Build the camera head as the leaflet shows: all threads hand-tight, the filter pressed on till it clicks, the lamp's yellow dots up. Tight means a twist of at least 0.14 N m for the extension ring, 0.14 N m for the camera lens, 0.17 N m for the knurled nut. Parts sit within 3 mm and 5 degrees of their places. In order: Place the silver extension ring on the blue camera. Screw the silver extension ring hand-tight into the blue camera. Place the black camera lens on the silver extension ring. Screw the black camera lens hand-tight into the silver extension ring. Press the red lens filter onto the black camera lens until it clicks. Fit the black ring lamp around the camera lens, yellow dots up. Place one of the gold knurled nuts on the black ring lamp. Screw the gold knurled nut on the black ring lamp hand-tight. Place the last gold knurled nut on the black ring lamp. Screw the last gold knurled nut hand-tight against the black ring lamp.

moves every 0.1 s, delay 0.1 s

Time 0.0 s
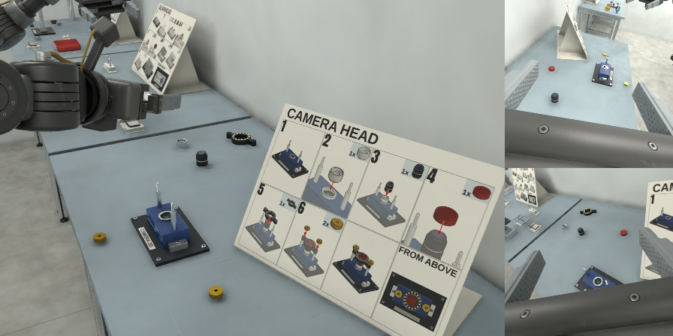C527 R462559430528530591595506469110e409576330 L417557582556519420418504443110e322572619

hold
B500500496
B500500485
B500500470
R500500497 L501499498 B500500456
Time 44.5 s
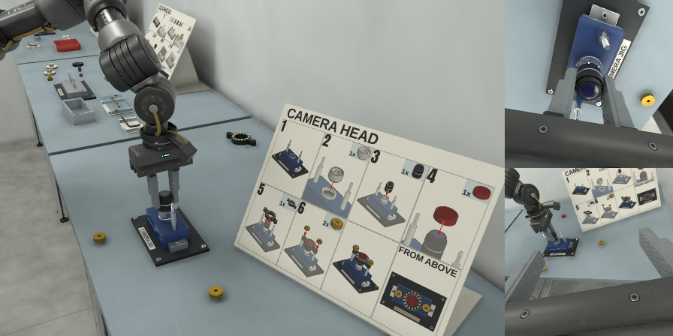C527 R427559357570530565566506426110e331576298 L461627463500600500410500457029e426532509

L500500500500560500500e500500501
L500500500500555500500
L500500501500535500500e500500501
L500500501500513500500
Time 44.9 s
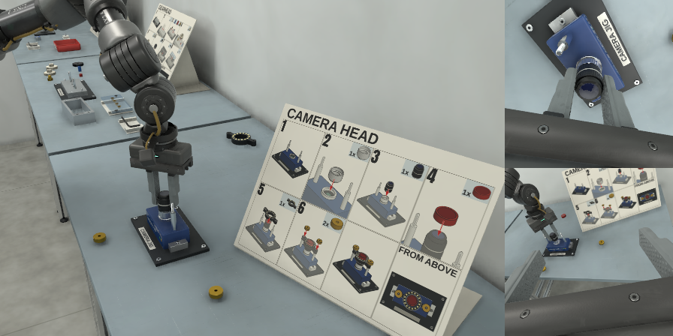C527 R427559358570530565566506426110e331576298 L461627463500600500409500540029e426531509

hold
hold
L500500500500498500515
L500500500500492500509
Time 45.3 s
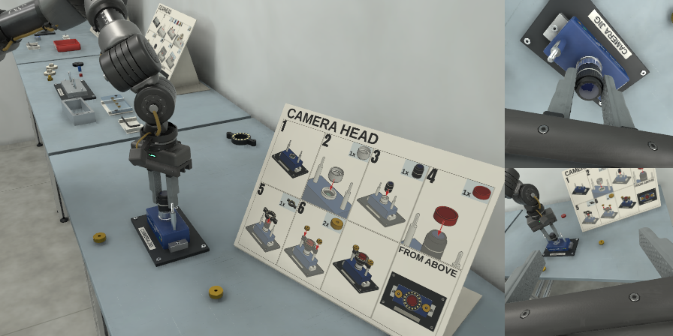C527 R427559357570530565566506426110e331576298 L461627463500600500414500551029e426532509

L500500500500473500500
L500500500500453500500
L500500500500443500500
L500500500500441500500
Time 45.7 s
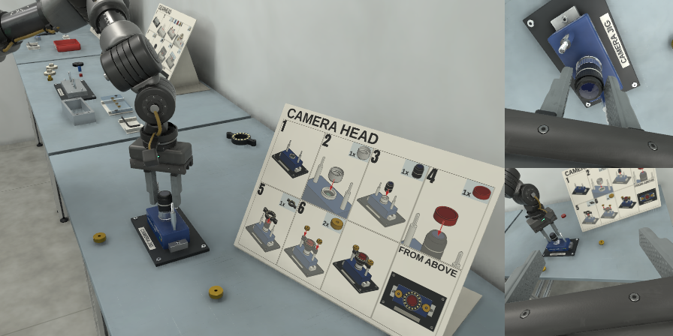C527 R427559358570530565566506426110e331576298 L461627463500600500401500515038e427535511

L500500500500442500500
L500500501500442500500e503508503
L500500500500441500500e501503501
L500500500500442500500e499497499
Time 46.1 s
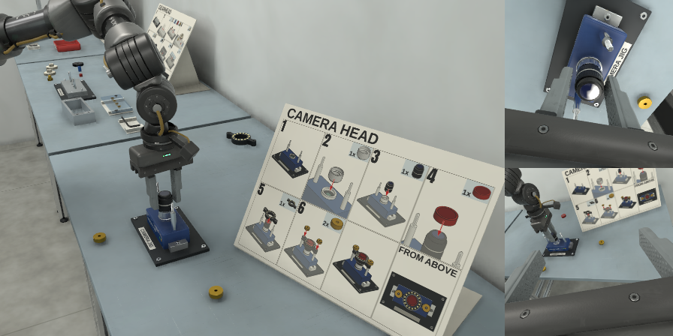C527 R427559358570530565566506426110e331576298 L461627463500600500425500434038e429540513

L499500500500443500500
L499499500500442500500e500499500
L500500501500442500500e499497499
L501499501501441500500e499499498
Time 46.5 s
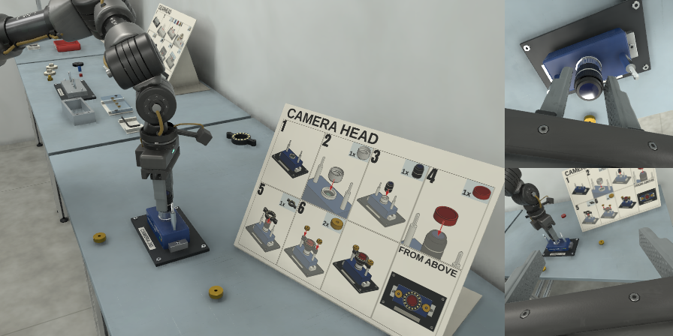C527 R427559357570530565566506426110e331576298 L461627463500600500501500400038e429540513

L500500500500442500500e500501499
L500500499500441500500e501503500
L500500500500442500500e500500500
L500500501500442500500e500500500
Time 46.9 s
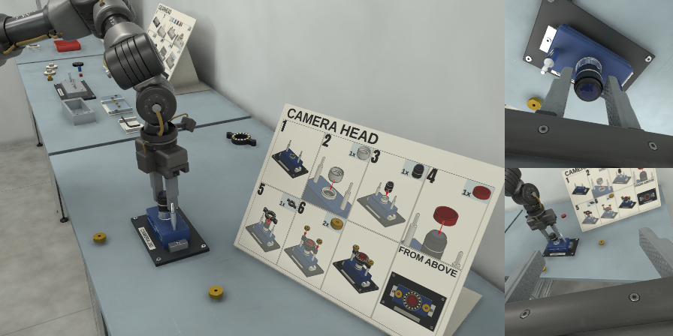C527 R427559357570530565566506426110e331576298 L461627463500600500577500436038e429540512

L499500501500442500500e500499500
L499500500500441500500e500499499
L500500500500441500500e500500499
L500500500500442500500e500500500
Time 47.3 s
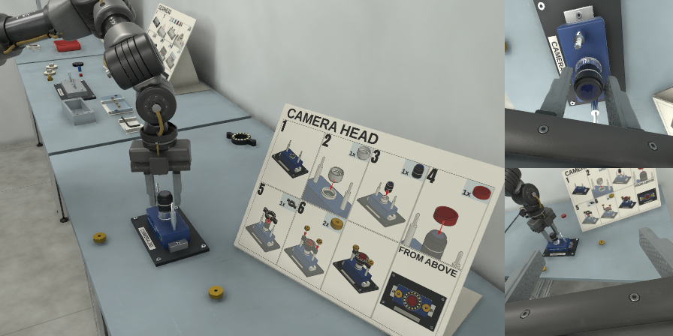C527 R427559358570530565566506426110e331576298 L461627463500600500599500517038e429539512

L500500500500441500500e500500500
L500500500500446500462e499498500
L500500500500468500500
L500499500500495500500
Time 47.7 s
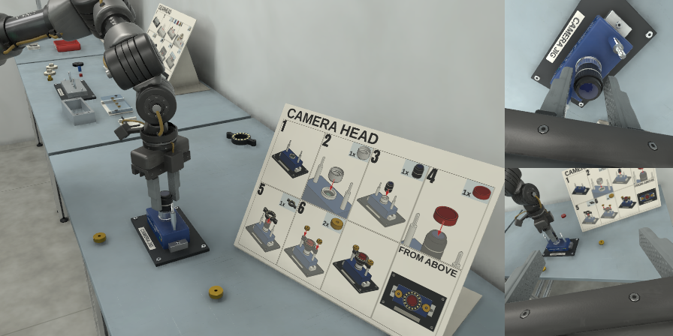C527 R427559358570530565566506426110e331576298 L461627463500600500554500584038e429539512

L500499501500526500500
L500500501499548500500
L500500501500557500500e495486496
L500500501500560500500
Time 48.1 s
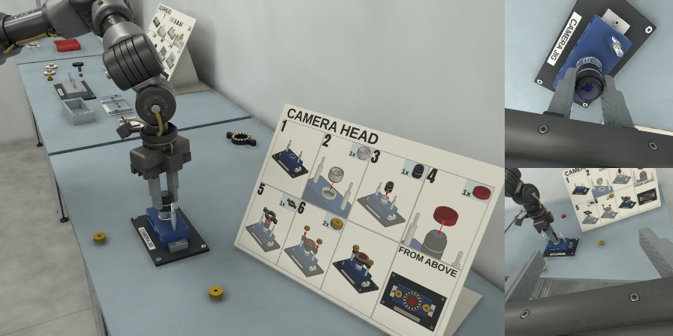C527 R427559357570530565566506426110e331576298 L461627463500600500574500567029e428538512

L500500501500561500500
L500500501501560500500
L500499501501559500500e498496497
L500499501500559500500
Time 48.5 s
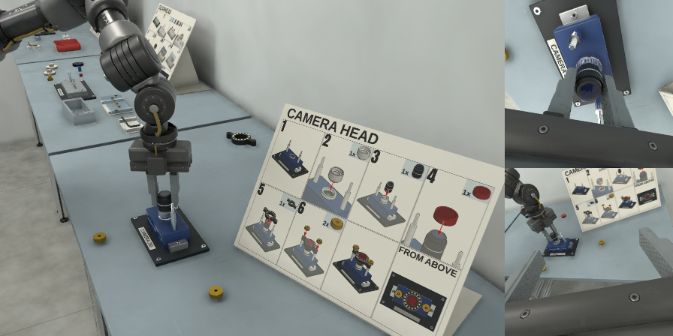C527 R427559357570530565566506426110e331576298 L461627463500600500599500484029e426532509

L500499501500559500500e500500500
L500500501500559500500
L501499501500559500500e500499499
L500499501500560499500e501501501
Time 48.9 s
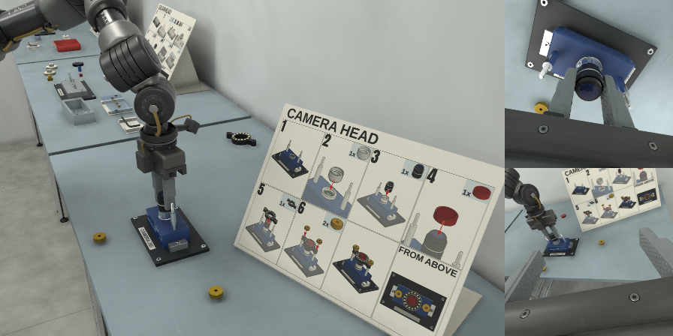C527 R427559357570530565566506426110e331576298 L461627463500600500551500414029e426532509

L501499501500560499500e501501501
L501499501500559500500e499499499
L501499501500560500500e500500499
L501499501500560499500e500500501
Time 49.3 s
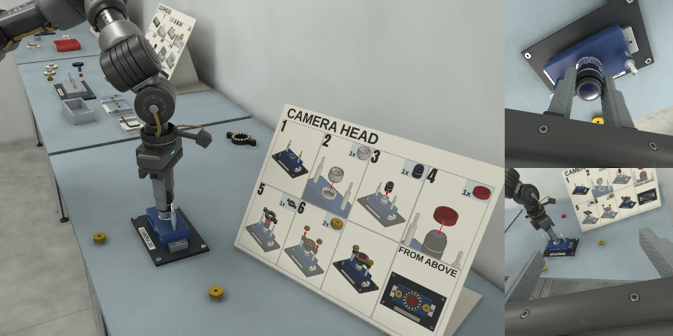C527 R427559358570530565566506426110e331576298 L461627463499600500467500406029e426532509

L500499501500559499500e500499500
L500499500500560499500e500499500
L500500500500561500500e500500500
L500500500500561500500e500500500
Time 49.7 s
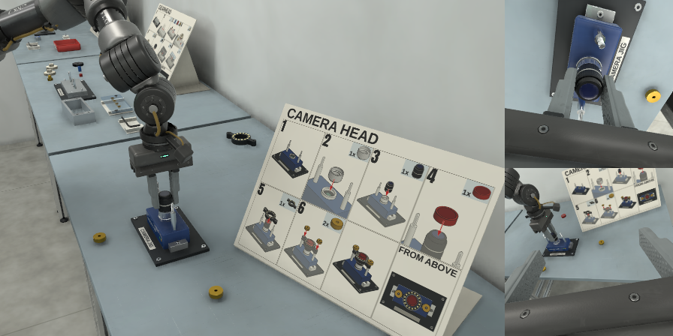C527 R427559358570530565566506426110e331576298 L461627463500600500406500465029e426532509

L500499500500560500500e499499500
L500499500500555500500e500501502
L500499501500534500500
L500499501500513500500
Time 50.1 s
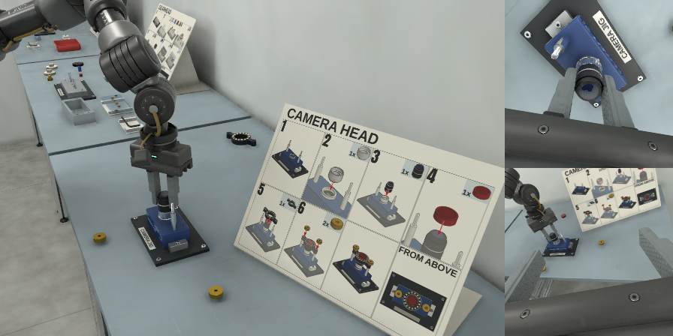C527 R427559358570530565566506426110e331576298 L461627463500600500413500549029e426532509

hold
hold
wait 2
L500499500500498500514
L500499500500492500509
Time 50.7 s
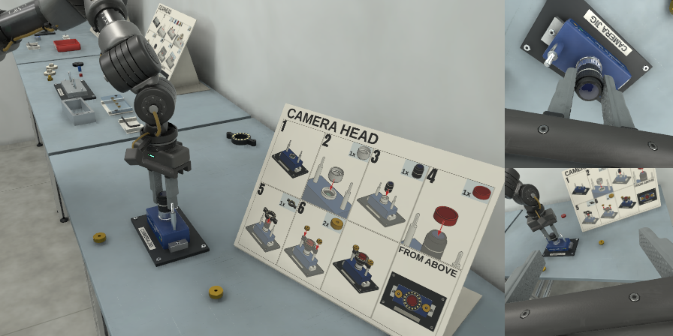C527 R427559357570530565566506426110e331576298 L461627463500600500419500559029e426532509

L500499500500472500500
L500500500500452500500
L500501500500442500500
L500500500500441500500
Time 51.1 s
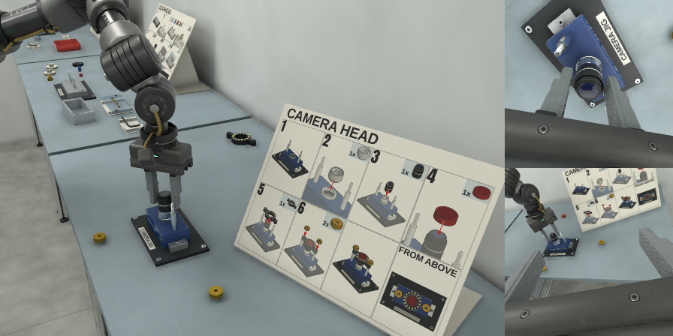C527 R427559358570530565566506426110e331576298 L461627463500600500403500524038e427535510

L500500500500441500500
L500500501500440500500e503508503
L500500501500440500500e501502501
L500500500500440500500e500499500
